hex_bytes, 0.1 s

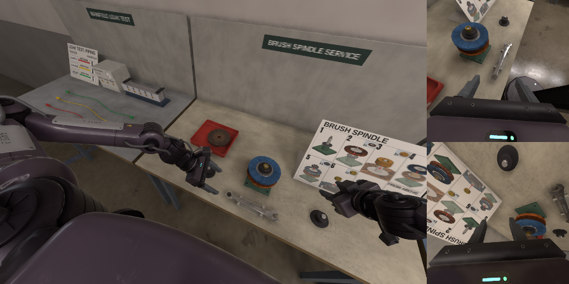R 389 503 220, 7 79 61, -87 35 -35, 50. L 12 548 274, 66 74 -11, -16 0 -99, 80. Base. Camera 712, 0 76 64, 100 0 0

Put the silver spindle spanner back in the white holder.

8008008008008008008BE7F48027AA8098037EA466800800800
